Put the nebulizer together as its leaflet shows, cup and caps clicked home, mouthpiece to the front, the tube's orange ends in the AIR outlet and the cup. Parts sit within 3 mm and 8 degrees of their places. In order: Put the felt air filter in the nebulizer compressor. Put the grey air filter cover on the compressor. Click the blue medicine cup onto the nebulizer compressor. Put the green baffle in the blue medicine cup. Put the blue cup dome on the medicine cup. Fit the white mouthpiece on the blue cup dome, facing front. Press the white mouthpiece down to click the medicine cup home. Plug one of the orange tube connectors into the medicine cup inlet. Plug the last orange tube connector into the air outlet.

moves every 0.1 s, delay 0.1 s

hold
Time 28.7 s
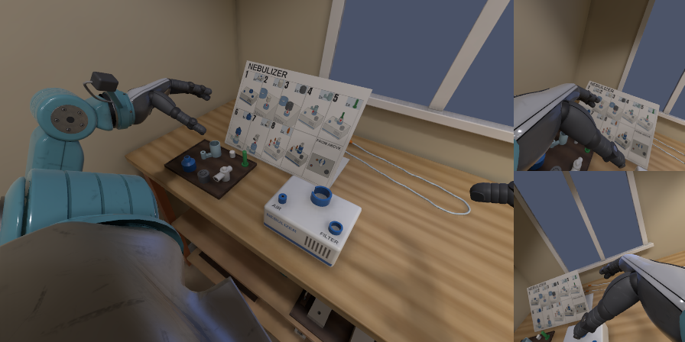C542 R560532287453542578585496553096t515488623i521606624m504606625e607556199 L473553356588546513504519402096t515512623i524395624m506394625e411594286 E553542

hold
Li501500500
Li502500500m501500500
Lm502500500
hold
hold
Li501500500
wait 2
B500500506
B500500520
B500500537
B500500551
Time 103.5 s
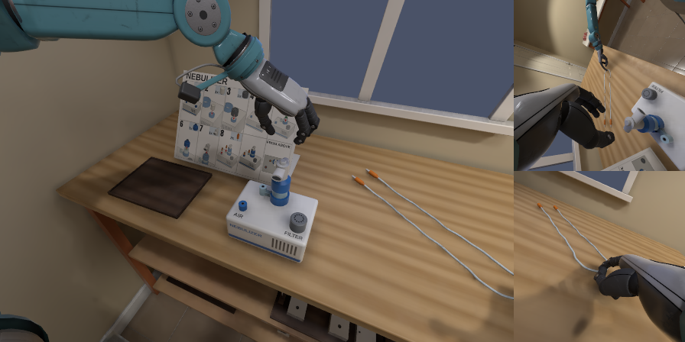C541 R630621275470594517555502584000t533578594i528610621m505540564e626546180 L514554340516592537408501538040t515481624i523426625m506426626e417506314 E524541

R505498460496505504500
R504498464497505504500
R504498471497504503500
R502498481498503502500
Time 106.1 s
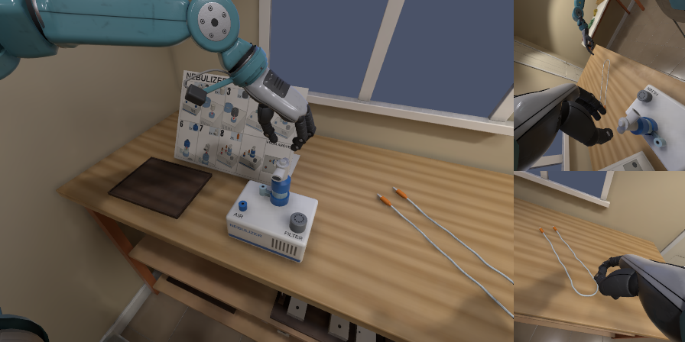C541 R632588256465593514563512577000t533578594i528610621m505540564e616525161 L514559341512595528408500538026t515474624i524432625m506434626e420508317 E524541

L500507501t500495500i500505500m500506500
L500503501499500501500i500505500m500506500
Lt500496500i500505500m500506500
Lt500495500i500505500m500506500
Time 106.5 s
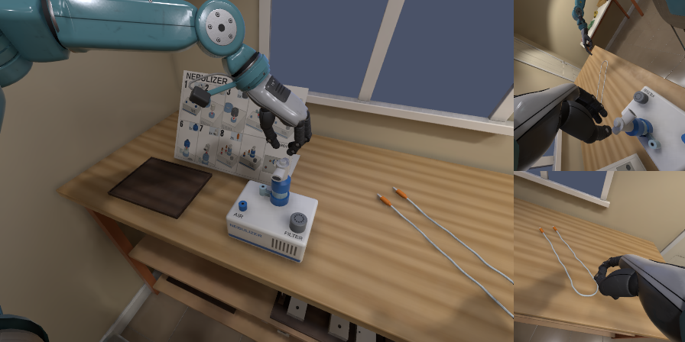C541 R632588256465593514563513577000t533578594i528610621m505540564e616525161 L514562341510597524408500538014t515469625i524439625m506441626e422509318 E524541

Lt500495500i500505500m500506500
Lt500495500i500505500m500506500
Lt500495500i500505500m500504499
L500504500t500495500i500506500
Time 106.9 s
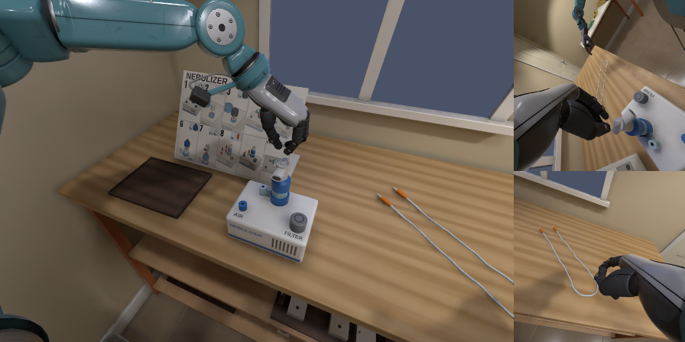C541 R632588256465593514563513577000t533578594i528610621m505540564e616525161 L514562341510597524408500538002t515463625i524444626m506448626e422509318 E524541

L500511499t500495500
L500515499t500496499i500503499m500502499
L501514499t501486495i498507497m500507497
L501511499t503475488i497512494m499512493
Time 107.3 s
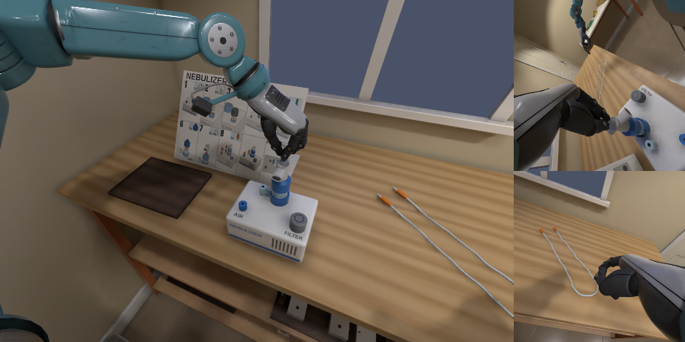C541 R632588256465593514563513577000t533578594i528610621m505540564e616525161 L514566341510597524408500538000t515459625i524449625m506450625e422511318 E524541

L500509499t502481492i498509496m499508495
L499508500t501491496i499504498m499504498
L500507501t500499500i499500500m501501500
L500509501t500497499i498502500m500503500
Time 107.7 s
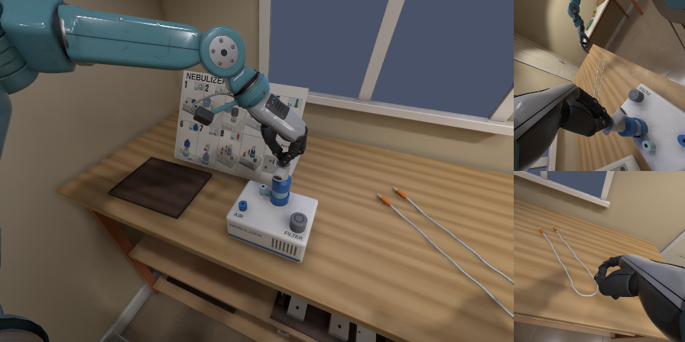C541 R632588256465593514563512577000t533578594i528610621m505540564e616525161 L515569340510596524408500538000t515456623i525450625m506451624e422512319 E524541

L500511501
L499512500i499503499
hold
hold
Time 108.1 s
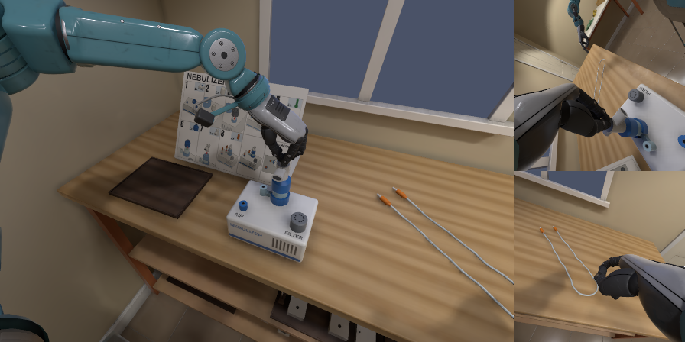C541 R633588256465593514563512577000t533578594i528610621m505540564e616525162 L515569340511596525408500538000t515458624i524450625m506452624e422512320 E524541

L499504502
L499495502t501500499i500497500m501496500
L500484502t500511500i501489501m501485501
L500474501t500518501i500483501m501481501
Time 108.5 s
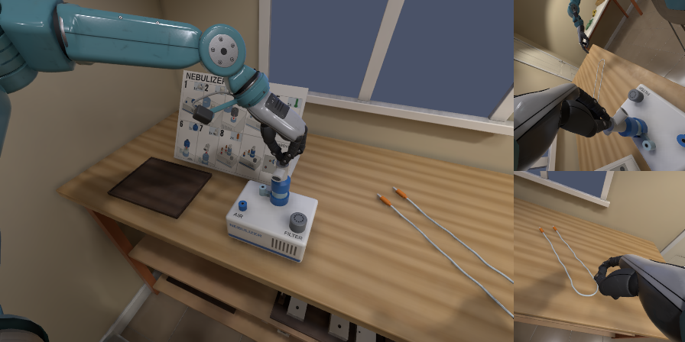C541 R632588255465593514563513577000t533578594i528610621m505540564e616525161 L514568340509597524408500538000t516458624i524448625m506450625e421511319 E524541

L500470499t499517501i500484500m500483500
L501471499i499489500m500489500
L501476500
L500481500t500502500
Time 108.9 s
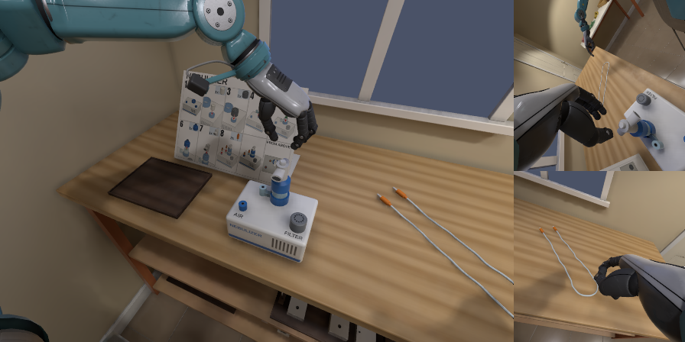C541 R632588256465593514563512577000t533578594i528610621m505540564e616525161 L515556340510597524408500538029t515475624i524431626m507431625e422508317 E524541

L500489500
L500495500
hold
hold
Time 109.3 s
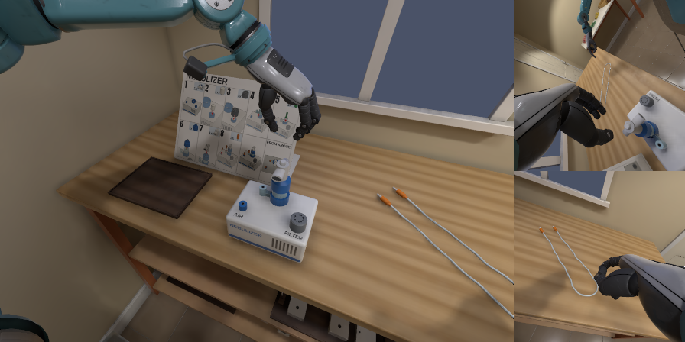C541 R632588256465593514563512577000t533578594i528610621m505540564e616525161 L515552340510597524408500538032t515477624i523430626m507430625e422506316 E524541

hold
B501497497
B505488487
B509476473
B513463460
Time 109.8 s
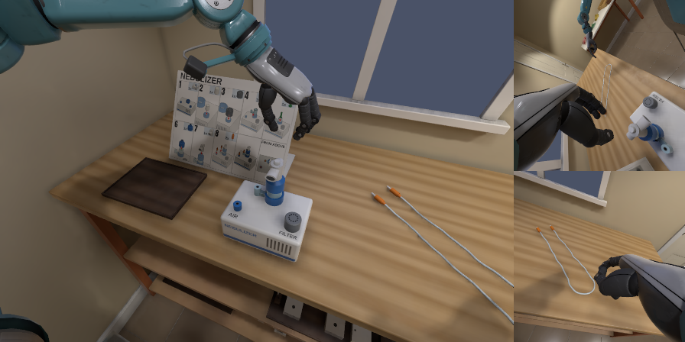C541 R633587255466593514563512577000t533578594i528610621m505540564e616525162 L515552340510597524408500538032t515477624i523430626m507430625e421506316 E524541

B517453449
B519446441
B520442437
B520442436
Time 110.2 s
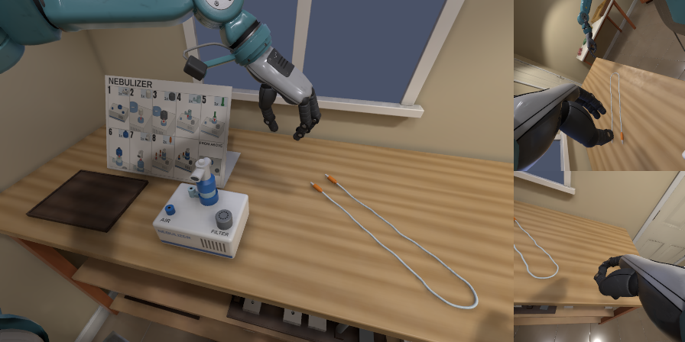C541 R632588255465593514563512577000t533578594i528610621m505540564e614525164 L515552340510597524408500538032t515477624i523430626m507430625e416506314 E524541

B519444439
B517450445
B515458454
B511468465
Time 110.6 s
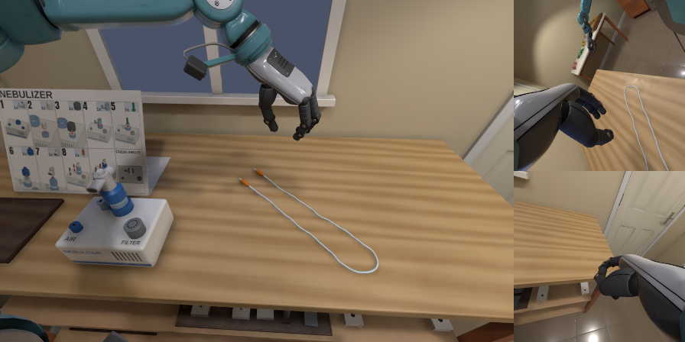C541 R632588256465593514563513577000t533578594i528610621m505540564e614525163 L514552340509597524408499538032t515477624i523430626m507430625e417506315 E524541

B507480478
hold
hold
L496501500 B500500500
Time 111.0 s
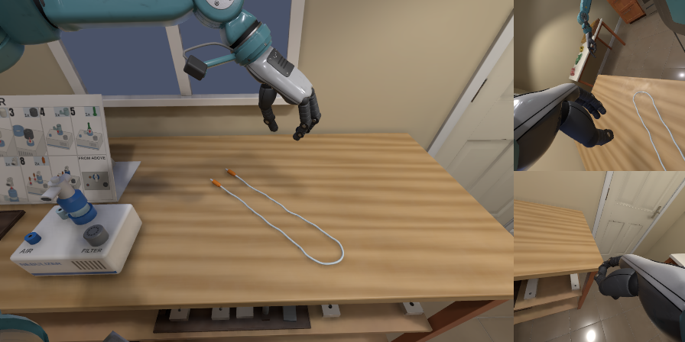C541 R632588256465593514563513577000t533578594i528610621m505540564e615525161 L514552340509597524408499538032t515477624i523430626m507430625e422506317 E524541

L492505497499497500500
L487510493498492501500
L474516491498487501500
L463521491497484501500
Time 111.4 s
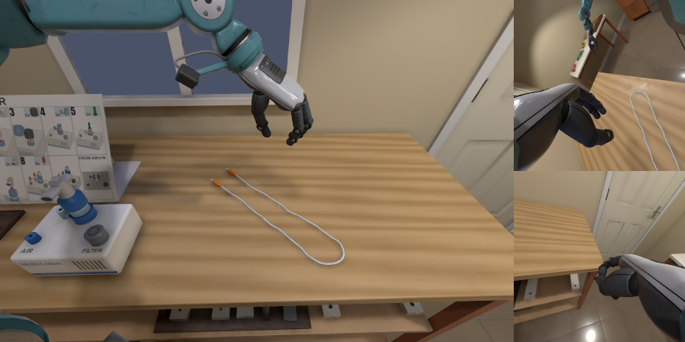C541 R632588256465593514563513577000t533578594i528610621m505540564e615525161 L510555339507597523405499531032t515477624i523430626m507430625e418506315 E524541

L459527491496482501500
L460530494496481501500
L460533498496481500500
L460534503495481500500
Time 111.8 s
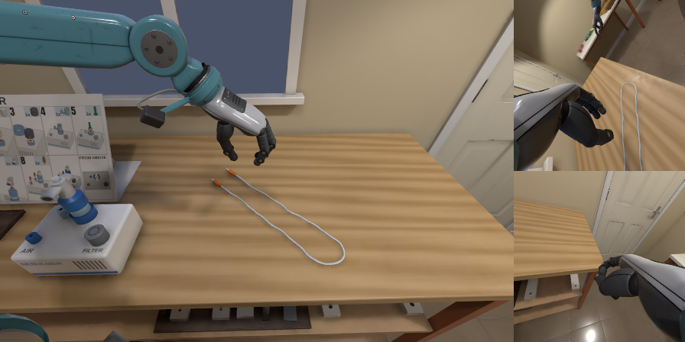C541 R632588256465593514563513577000t533578594i528610621m505540564e616525161 L493566336501598519400500506032t515477624i523430626m507430625e404509308 E524541

L463536509495480500500
L467538515496480500500
L472538522496481500500
L476538528496481499500
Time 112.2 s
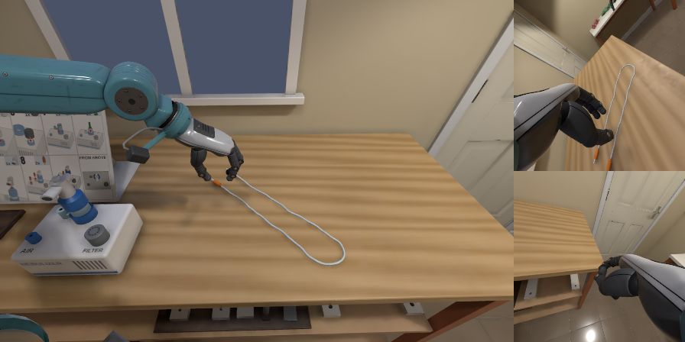C541 R632588256465593514563512577000t533578594i528610621m505540564e616525161 L479582340497599512403500477032t515477624i523430626m507430625e392519303 E524541

L480537533496480499500e502511506
L485536537497480499500e508506511
L490534540497480498500
L494532542497481498500
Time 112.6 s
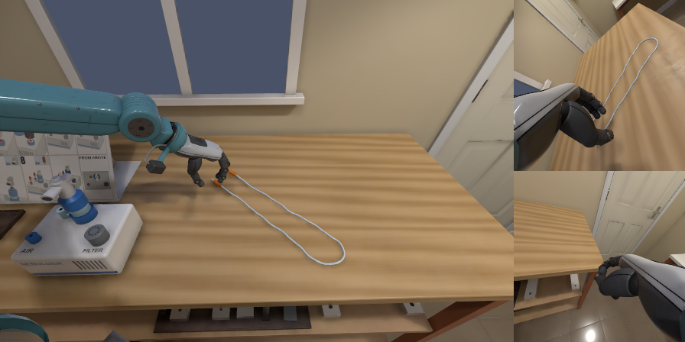C541 R632588256465593514563512577000t533578594i528610621m505540564e616525161 L471597354497600505413500451032t515477624i523430626m507430625e393524305 E524541

L498530541498482498500
L500528539498483498500
L501522530499486498500
L502516521500490498500e520500513
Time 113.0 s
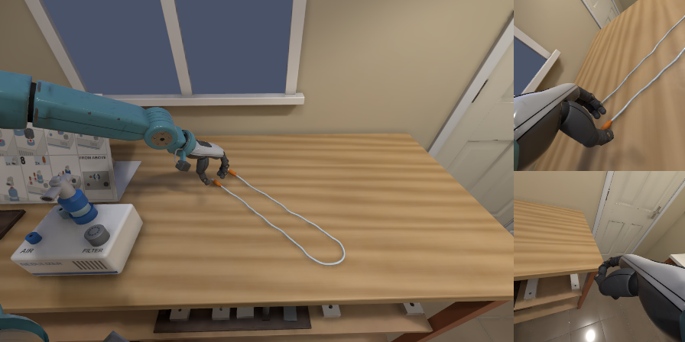C541 R632588256465593514563513577000t533578594i528610621m505540564e616525161 L470610370499600500428499431032t515477624i523430626m507430625e403524314 E524541

L502508511500495499500e515496508
L501503505500498500500e506498503
Le500500500
hold
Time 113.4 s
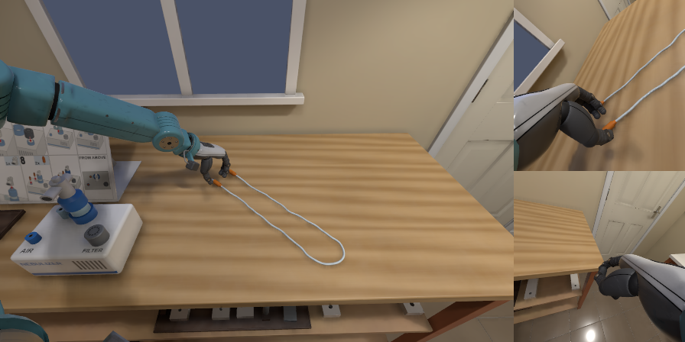C541 R632588256465593514563513577000t533578594i528610621m505540564e616525161 L471613374500600499433499426032t515477624i523430626m507430625e409524317 E524541

hold
hold
hold
L502506500
L503513500
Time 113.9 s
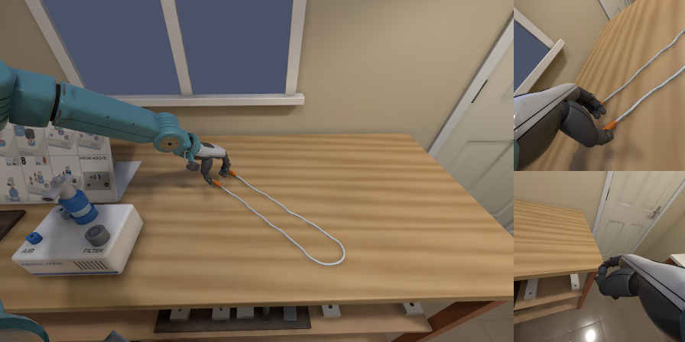C541 R632588256465593514563513577000t533578594i528610621m505540564e616526161 L471613374500600500433500426032t515477624i523430626m507430625e409525318 E524541

L502516500501500500500
L501514500e506505504
L500509500e506500503
Le502500501
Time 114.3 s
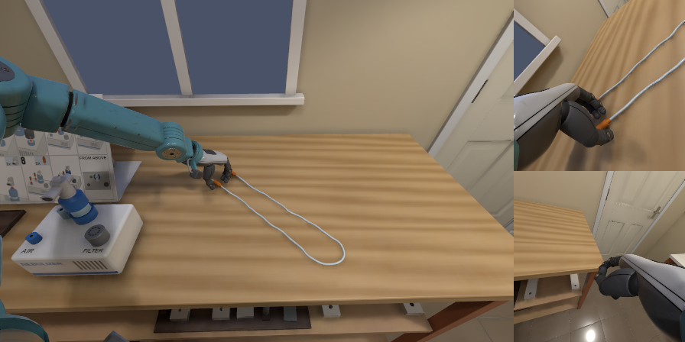C541 R632588256465593514563513577000t533578594i528610621m505540564e616525161 L472619374500600500433500426032t515477624i523430626m507430625e411527319 E524541

hold
hold
hold
Lt500494500i500507500m500505500
hold
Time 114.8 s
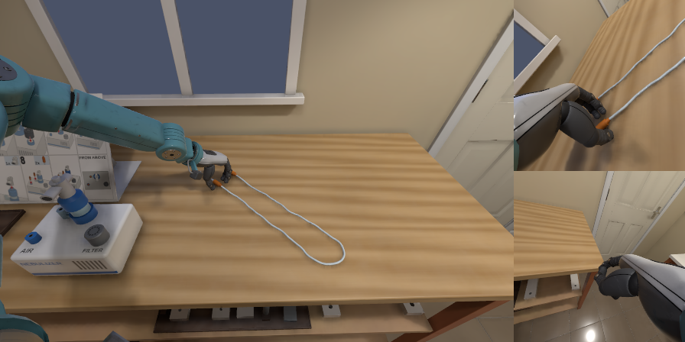C541 R632588256465593514563512577000t533578594i528610621m505540564e616525161 L471619374500600500433500426032t515477624i523430626m507430625e412526319 E524541

Li500507499m500505500
Lt500495500i500507499m500505500
Lt500496500i500506500m500505500
Lt500496500m500505500
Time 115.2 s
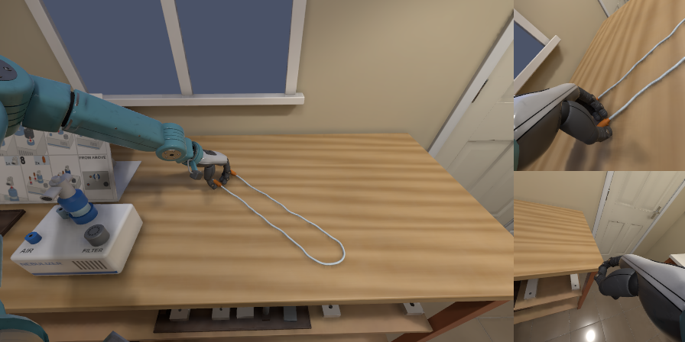C541 R632588256465593514563512577000t533578594i528610621m505540564e616525161 L471619374500600500433500426019t515471624i523438625m507435625e412526319 E524541

Lt500495500i500505500m500505500
Lt500495500i500506500m500505500
Lt500497500i500506500m500505500
Lt500495499i500503499m500502499
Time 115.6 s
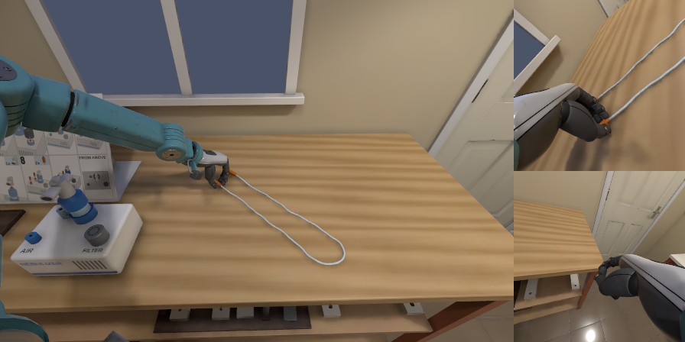C541 R632588256465593514563513577000t533578594i528610621m505540564e616525161 L471619374500600500433500426009t515467625i524444626m507441626e412526319 E524541

Lt501487495i499505497m499505497
Lt502479492i498508496m499508496
L500495500t502477491i497511495m499511495
L500485500
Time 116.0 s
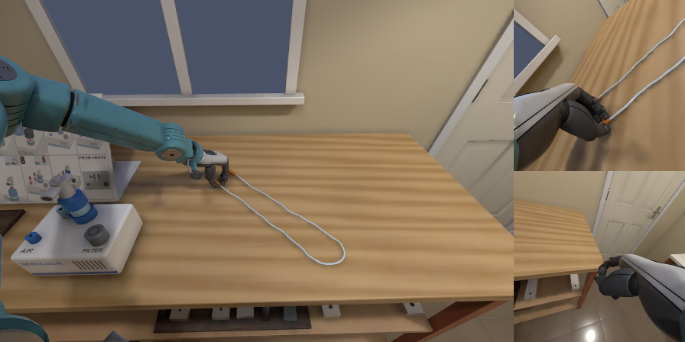C541 R632588256465593514563513577000t533578594i528610621m505540564e616525161 L471619374500600500433500426007t515465624i524445626m506442625e412526319 E524541

L497474501498497498500
L492467503495493494500
L485466505492490490500
L477468506491489488500
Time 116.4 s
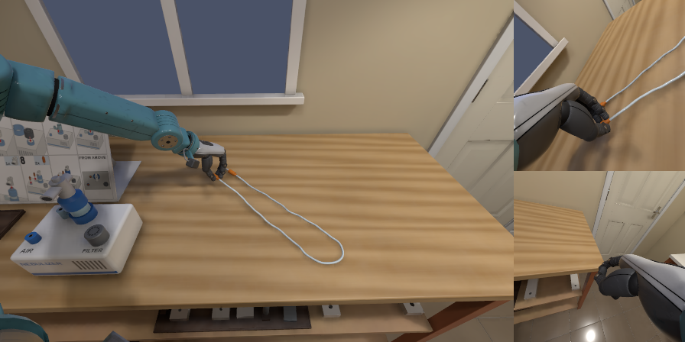C541 R632588256465593514563513577000t533578594i528610621m505540564e616525161 L470610374504600497437500423006t515465624i523445625m507443625e409522317 E524541

L470471506491489487500
L466474505492488487500
L464477505492488486500
L463479504493488486500
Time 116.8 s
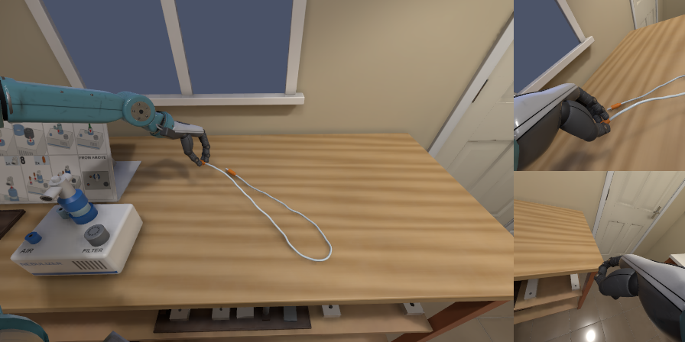C541 R632588256465593514563513577000t533578594i528610621m505540564e616525161 L460597376522597487450500413006t515465624i523445625m507443625e395527308 E524541

L461481502493488486500
L460483500494488486500
L460484498495488486500
L460485495496488485500
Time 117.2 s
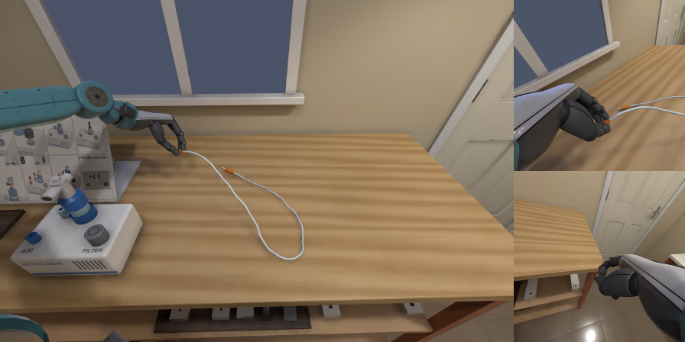C541 R632588256465593514563512577000t533578594i528610621m505540564e616525161 L444589377544588484466500406006t515465624i523446625m507443625e385534298 E524541

L460487492496487485500
L460488489496488485500
L461489486497488485500
L462490483498488485500e490530466
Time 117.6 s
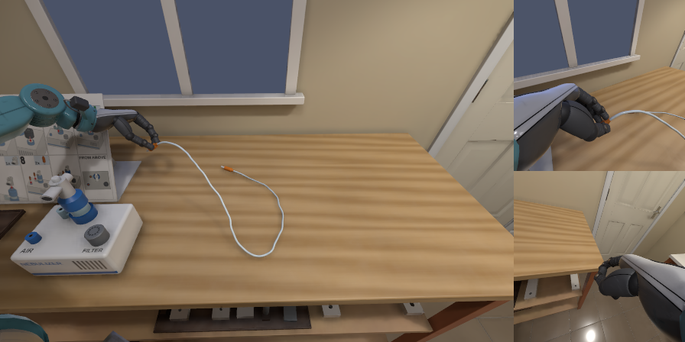C541 R632588256465593514563512577000t533578594i528610621m505540564e616525161 L428582375564576489483500401006t515465624i523446625m507443625e377546286 E524541

L463491480499488485500
L465492476499488485500
L467493473500488484500
L469495470501488484500
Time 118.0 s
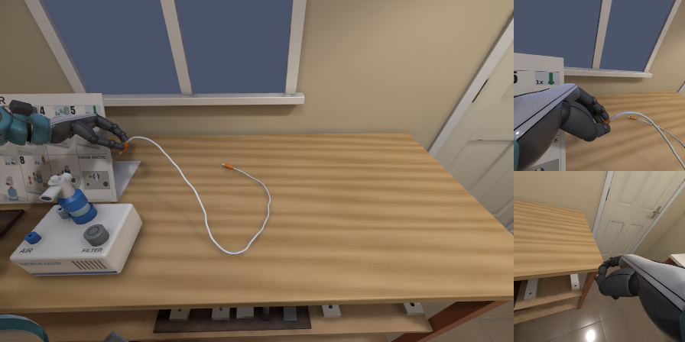C541 R632587255465593514563513577000t533578594i528610621m505540564e616525161 L413577367580560501501500400006t515465624i523446625m507443625e374559271 E524541

L472497468502488485500
L474499466502488485500e508524456
L476500464503489485500e512523456
L479502463504489485500e517525456
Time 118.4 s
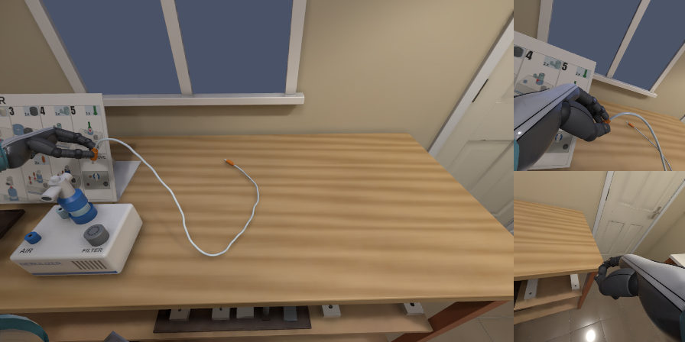C541 R632587255465593514563512577000t533578594i528610621m505540564e616525161 L401575354590541518519500402006t515465624i523446625m507443625e376571253 E524541

L482505462504488485500e522527457
L483508461505488485500e527527458
L485511462506489485500
L488515465506490487500
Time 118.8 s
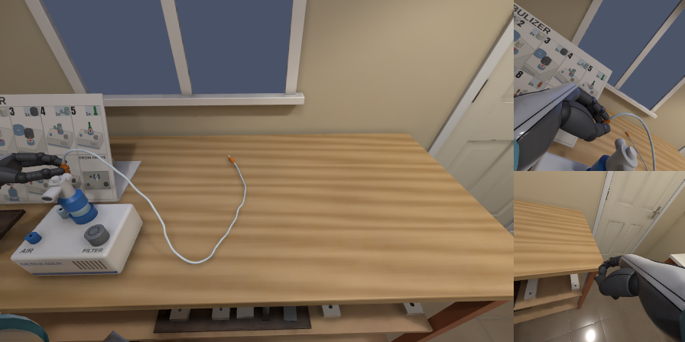C541 R632588256465593514563513577000t533578594i528610621m505540564e616525161 L393576339591520535536500407006t515465624i523446625m507443625e384582234 E524541

L492517474505491489500
L496517484504493492500
L499514493503496495500
L499508498501499497500
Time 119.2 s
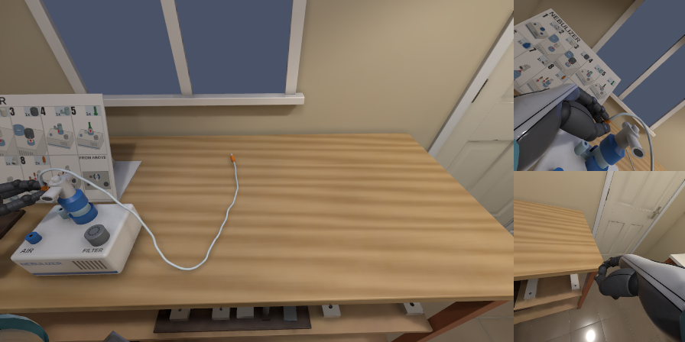C541 R632588256465593514563512577000t533578594i528610621m505540564e616525161 L389582329587502548548500413006t515465624i523446625m507443625e397592224 E524541

hold
L500500500
hold
hold
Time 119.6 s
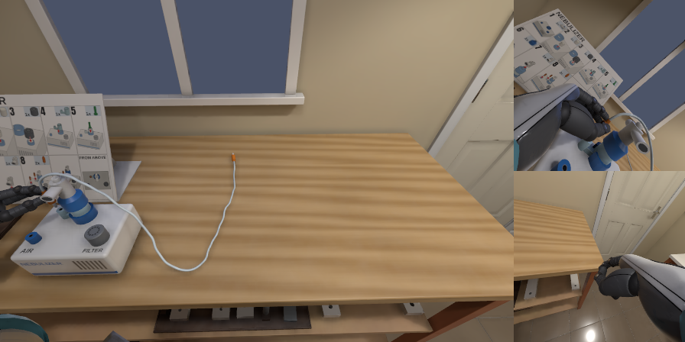C541 R632588256465593514563512577000t533578594i528610621m505540564e616525161 L389584328587499549549500413006t515465624i523446625m507443625e399593224 E524541

hold
L501502500501500499500
L502503500502500498500
L502503500502500498500
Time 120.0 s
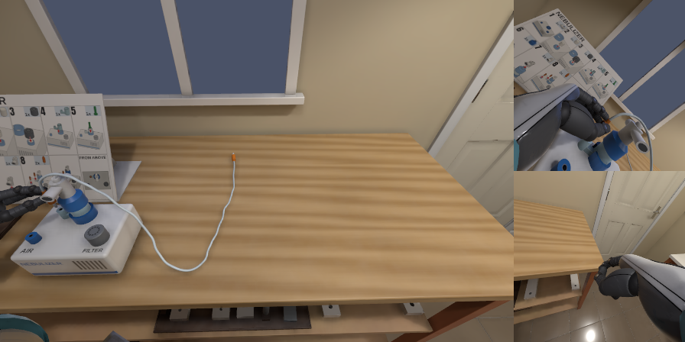C541 R632588256465593514563513577000t533578594i528610621m505540564e616525161 L389584328587499549549500413006t515465624i523446625m507443625e399594224 E524541

L502503500501500498500
L501505499
L500506499
L500505500
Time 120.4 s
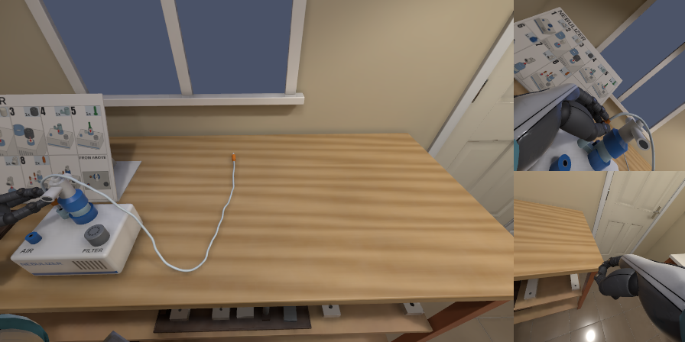C541 R632588256465593514563513577000t533578594i528610621m505540564e616525161 L390586328587496549549500413006t515465624i523446625m507443625e401595225 E524541

L500505500
hold
L500502500
hold
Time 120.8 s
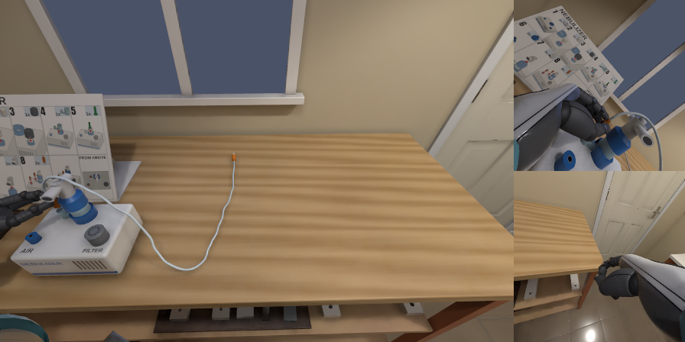C541 R632588256465593514563513577000t533578594i528610621m505540564e616525161 L390587328587495549549500413006t515465624i523446625m507442625e402596225 E524541

hold
hold
L500504500
L500508500
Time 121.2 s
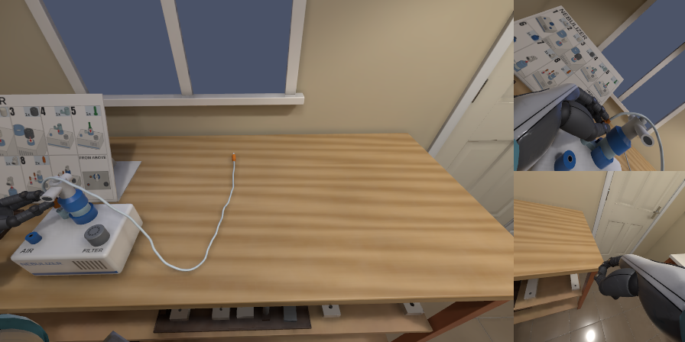C541 R632588256465593514563513577000t533578594i528610621m505540564e616525161 L390587328587495549549500413006t515465624i523446625m507442625e402596225 E524541

L500510499
L500510499
L500511499
L500512500499500500500
